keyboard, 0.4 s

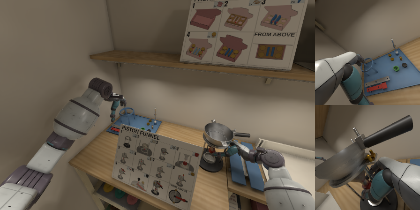R 329 601 477, -88 47 5, 6 0 100, 34, tips 22 31 153, 30 87 155, 5 83 154. L -254 468 671, -7 100 0, -13 -1 -99, 119, tips 22 30 142, 30 -146 143, 5 -146 144. Base. Camera 695, 0 52 85, 100 0 0

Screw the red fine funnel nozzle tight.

R> e3 z5 middle 1 2 0
